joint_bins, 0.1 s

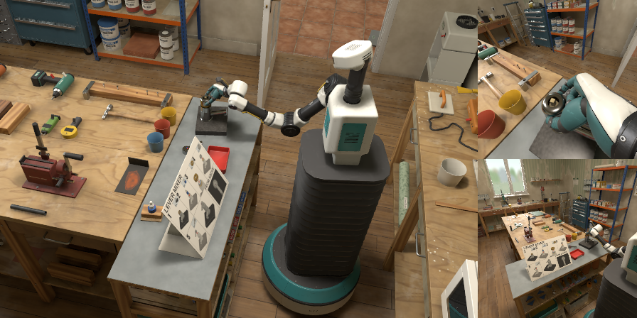R joints 28 11 94 -20 -76 91, 610 -378 151, 68 12 -72, 17 -99 -1, 31, tips 15 16 124, 14 79 125, 6 44 63, -10 42 57, -22 41 51. Torso joints 371. Base. Camera 431 1444 1607, 0 -70 -72, -100 -3 2

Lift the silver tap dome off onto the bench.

131 129 130 129 124 126 42 128 128 128 128 128 128 128 128 128 128 128 128 128 128 128 128 128 128 128
